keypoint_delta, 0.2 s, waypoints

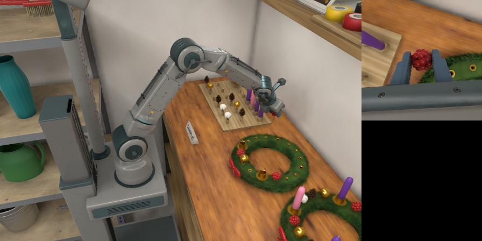R 406 765 1038, 45 82 35, 60 0 -80, 30. Base. Camera 909, -1 61 79, 100 2 0

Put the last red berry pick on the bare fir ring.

R520513451508500493499500498 B500500500
